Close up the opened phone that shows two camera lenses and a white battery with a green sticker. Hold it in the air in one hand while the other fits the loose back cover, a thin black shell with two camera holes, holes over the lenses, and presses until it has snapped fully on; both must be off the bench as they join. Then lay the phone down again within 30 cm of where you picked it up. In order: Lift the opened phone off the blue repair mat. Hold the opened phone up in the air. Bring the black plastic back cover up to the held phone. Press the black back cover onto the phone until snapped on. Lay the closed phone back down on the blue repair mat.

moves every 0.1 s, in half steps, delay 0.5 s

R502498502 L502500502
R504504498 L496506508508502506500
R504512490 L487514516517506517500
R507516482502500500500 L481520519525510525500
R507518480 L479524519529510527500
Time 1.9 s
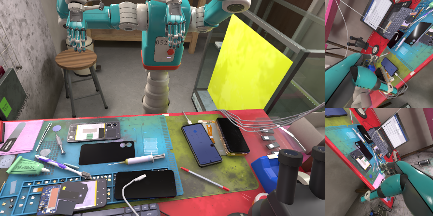C543 R446571391500600500517500401063t510492581i514569582m503570583r492570580l481569568e420571441 L511558384500600500484500599063t510508581i514431582m503430583r492430580l481431568e560531412

R507518480 L479524519529510527500
R507518482500500500500 L479520521527510527500
R507516482502500500500 L479518521527510527500
R507516482 L481516519529508527500
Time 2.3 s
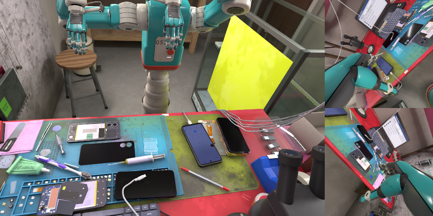C543 R446573389500600500517501401063t510492581i514569582m503570583r492570580l481569568e420571441 L509561386493599509487490599063t510508581i514431582m503430583r492430580l481431568e561532411

R507518482 L481514519529506527500
R509518482500500500500 L481510519527506527500
R509518482502500500500 L483508519527506527500
R507518482 L483506517527504527500
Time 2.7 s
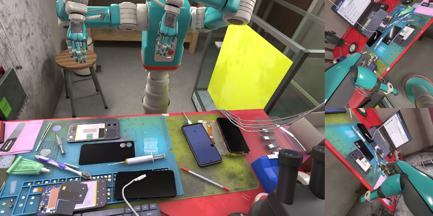C543 R447577385500600502517502401063t510492581i514569582m503570583r492570580l481569568e420570440 L503565391475592530498468595063t510508581i514431582m503430583r492430580l481431568e563539407

R507518480e503500484 L485502516529502527500
R507516480500500500500e503500480 L487500516529502529500
R507516482502500500500 L488498514527500529500
R507518482 L490496512527500529500
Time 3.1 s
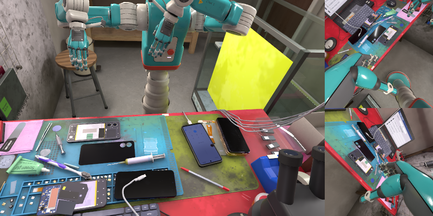C543 R449581380500600503517503401063t510492581i514569582m503570583r492570580l481569568e420569438 L499568395460577550511450586063t510508581i514431582m503430583r492430580l481431568e565546404

R507518482 L490494510527500529500
R507518482500500500500 L492492508529498527500
R507518482502500500500 L494492506529496527500
R507518482 L496492506527496527500
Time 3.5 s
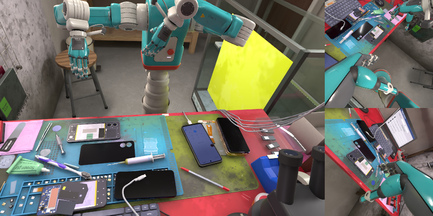C543 R450585376500600504517504401063t510492581i514569582m503570583r492570580l481569568e420568435 L495568398448556564524437574063t510508581i514431582m503430583r492430580l481431568e566554402

R507516482 L496490504527496529500
R507518482502500500500 L498490500529494527500
R507518482 L500490496529494527500
R507516482 L502488494527492527500e504532506
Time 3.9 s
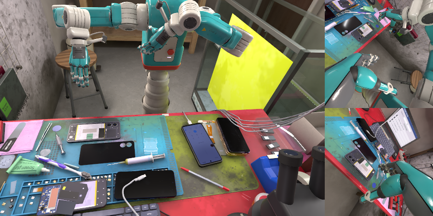C543 R451590371500600505517505402063t510492581i514569582m503570583r492570580l481569568e420567432 L492566399438530573537429560063t510508581i514431582m503430583r492430580l481431568e568562402

R509516482500498500500 L504488492527492527500e506532508
R509518482502498500500 L506490492529492525500
R507518482 L508492488529490525500
R507518482 L508494486529490525500
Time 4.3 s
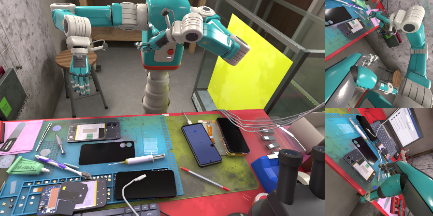C543 R452594367500600507517507402063t510492581i514569582m503570583r492570580l481569568e421565429 L491563399432501574549426547063t510508581i514431582m503430583r492430580l481431568e569570403

R507516482502500500500 L511494484529490525500
R507518480e513482474 L513494482529488523500
R507518480e515480472 L517498481529488523500
R507516482500500500500e515480474 L517500479529488523500
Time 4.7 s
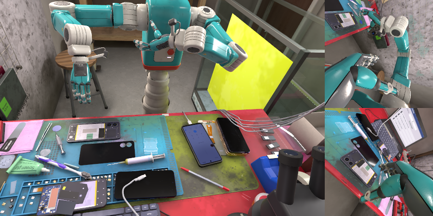C543 R453598363500600508518508402063t510492581i514569582m503570583r492570580l481569568e422563424 L492560397430473567561428535063t510508581i514431582m503430583r492430580l481431568e570577404

R507516482 L519504477531486521500
R507516482502500500500 L521504477531486521500
R509518482 L523508477529486521500
R509518482e521486469 L523510475529484521500
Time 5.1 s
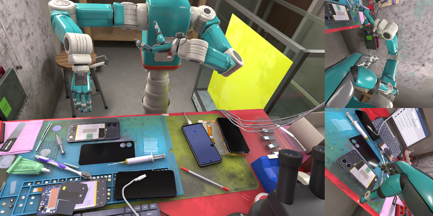C543 R454602358500600509518509402063t510492581i514569582m503570583r492570580l481569568e424560419 L494559391433446550571434524063t510508581i514431582m503430583r492430580l481431568e571586409

R507518482500500498500e521486471 L523514473531484519500
R505516482502500498500e523486471 L525516473531484519500
R507518484 L527518473531484519500e489534526
R507516482 L527516473531484519500e485534526
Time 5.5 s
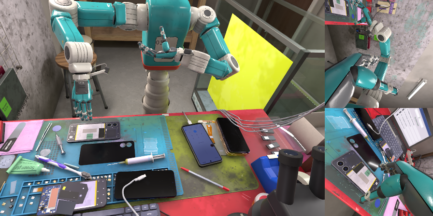C543 R455606354500599511518510402063t510492581i514569582m503570583r492570580l481569568e426558415 L498559386438428532578440518063t510508581i514431582m503430583r492430580l481431568e571592412

R506512488 L519512481524488513500e487524518
R504504496 L510506492
L504500500502500502500
hold
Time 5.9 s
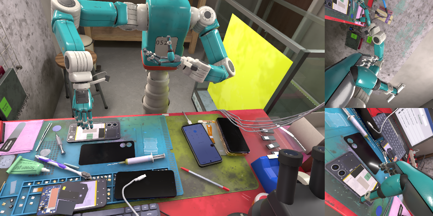C543 R456610349501599512518511402063t510492581i514569582m503570583r492570580l481569568e430555410 L503562379447416507584448515063t510508581i514431582m503430583r492430580l481431568e571599417

hold
hold
hold
R502498506 L502498506
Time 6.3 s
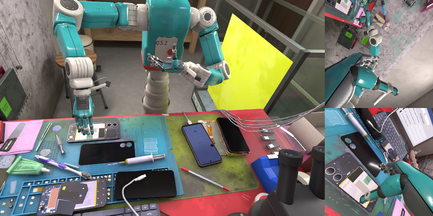C543 R457612347501599512518512402063t510492581i514569582m503570583r492570580l481569568e433555406 L506565375453412492587453514063t510508581i514431582m503430583r492430580l481431568e570604421

R502496508 L502496506
L502496506
R504498504
hold
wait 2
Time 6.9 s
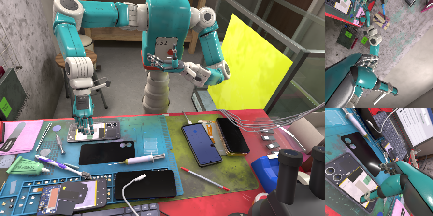C543 R457612347501599512518511402063t510492581i514569582m503570583r492570580l481569568e433555406 L506564375454412492587453514063t510508581i514431582m503430583r492430580l481431568e570604421

Lt509494502i500496498m500498500
Lt530477499i501488494m500491498r500496499l500499499
Lt539457487i503482489m500485496r499489496l498497498
Lt527444474i503479485m500477490r497480488l495493494
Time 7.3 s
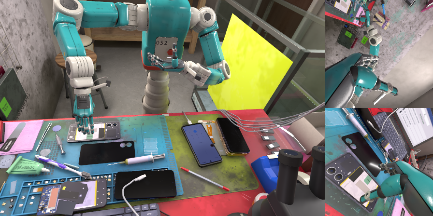C543 R457612347501599512518512402063t510492581i514569582m503570583r492570580l481569568e432555406 L506564375453412492587453514063t510508581i514431582m503430583r492430580l481431568e570604421

Lt501446469m500481490l493488489
Lt487465479m500486490l494489489
Lm500493493r499493494l496494493
Li501498498
L502500502t495498500i501498498
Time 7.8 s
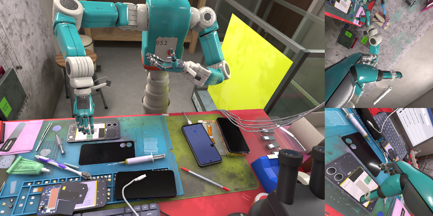C543 R457612347501599512518512402063t510492581i514569582m503570583r492570580l481569568e432555406 L506564375453412492587453514056t539487580i515421578m503421581r491425579l481431568e570604421

R502504504e512490488 L502506502i501498498r500499499e484516503
R502514504e516490487 L502514502t498499500i500498498e472534507
R500514502500500502500e514498488 L502516502e470538507
Re510500492 L502508504e474526505
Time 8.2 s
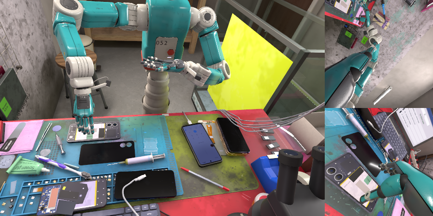C543 R457612347501599512518512402063t510492581i514569582m503570583r492570580l481569568e432555406 L506564375453412492587453514021t541434550i517407566m502400569r489408567l475421559e570604421

R502500504 Le484512501
hold
hold
hold
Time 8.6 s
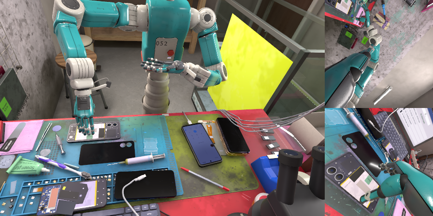C543 R457614347501599512518512402063t510492581i514569582m503570583r492570580l481569568e434554406 L506566375453412493587453514020t536432550i518405563m502399567r488404564l474421559e567607422

R498514502500502500500
R496530500
R496536498500502500500
R496534498500502500500
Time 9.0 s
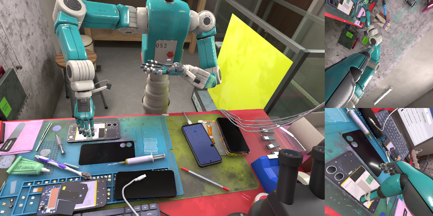C543 R457615347501599512518512402063t510492581i514569582m503570583r492570580l481569568e434554405 L506567375453412493587453514020t536432550i518404563m502399567r488404564l474421558e564611423

R498522500
hold
R502498504
hold
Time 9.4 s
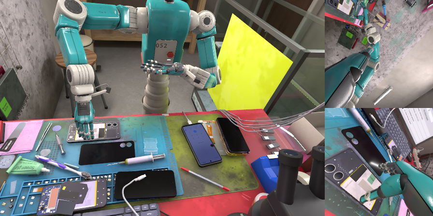C543 R456620346501599512517512402063t510492581i514569582m503570583r492570580l481569568e436556403 L506567375453412492587453514020t536432550i518404563m502399567r488404564l474421558e564611423

hold
R502500504
R502504504
R502508504
R502510504
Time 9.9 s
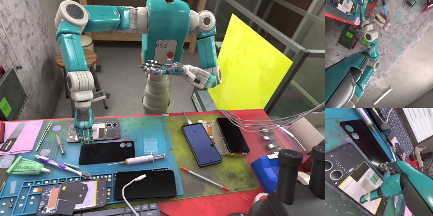C543 R456623346501599512516512402063t510492581i514569582m503570583r492570580l481569568e436557402 L506567375453412492587453514020t536432550i518404563m502399567r488404564l474421558e564611423

R502510504
R502498504
hold
hold
hold
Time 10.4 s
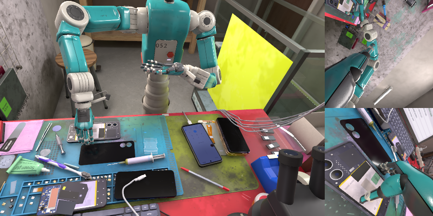C543 R456625346501599512516512402063t510492581i514569582m503570583r492570580l481569568e437558402 L506567375454412492587453514020t536432550i518404563m502399567r488404564l474421558e564611423

hold
hold
R501498518500504500500
R499498532500510500500
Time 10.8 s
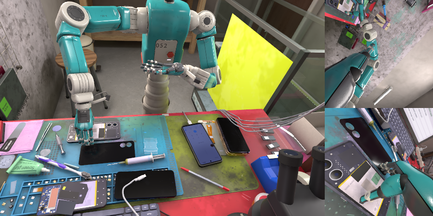C543 R456625346501599512516512402063t510492581i514569582m503570583r492570580l481569568e437558402 L506567375453412492587453514020t536432550i518404563m502399567r488404564l474421558e564611423

R497498536500512500500
R497498536500512500500
R497500536500512500500
R497500536500512500500
R497498536500512500500m500498500
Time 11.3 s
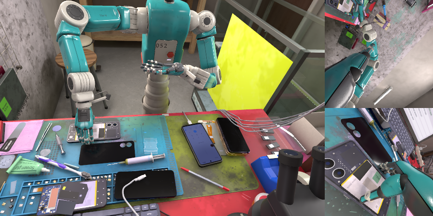C543 R456625348501599512514512402063t510492581i514569582m503570583r492570580l481569568e436558402 L506567375454412492587453514020t536432550i518404563m502399567r488404564l474421558e564611423

R497498536500512500500
R497500536500512502500i500498501
R497500532500512502500m500498501
R499498522
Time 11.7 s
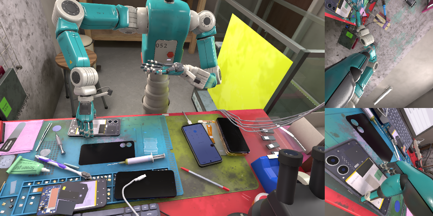C543 R454625354503599512505512401063t510492581i514570582m503571582r492571580l481569568e432557407 L506567375453412493587453514020t536432550i518404563m502399567r488404564l474421558e564611423

hold
hold
hold
R494480514488500502500t500514501i500499500m500499500r500488500l500491504
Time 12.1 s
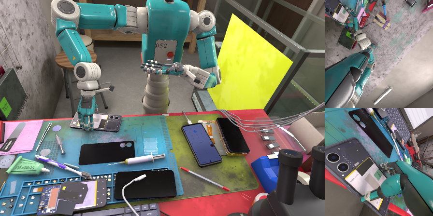C543 R453625362503599511495511401063t510492581i514570582m503570582r492570580l481569568e427560414 L506567375453412493587453514020t536432550i518404563m502399567r488404564l474421558e564611423

R491466526476502501500
R493470532468502501500t500512500r500489500l500491503
R493484534464500503500t500509499r500488500l500487501
R489492534462500505500t500510500i500503499m500501500r500488500l500488501
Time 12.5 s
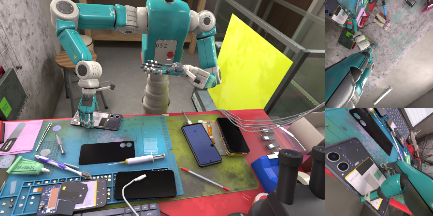C543 R453625363503599511495512401063t510492581i514570582m503570583r492570580l481569568e426560415 L506567375454412492587453514020t536432550i518404563m502399567r488404564l474421558e564611423

R487496534460502505500t501511499i500495501m500495500r500507500l500507499
R489498534460502503500t500504500i500499500m500496500r500501500l500506500e525552583
R491500534462502503500t500501500i500491500m500489500r500495499l501498499
R491502530462502505500i500494499m500489500l501490500
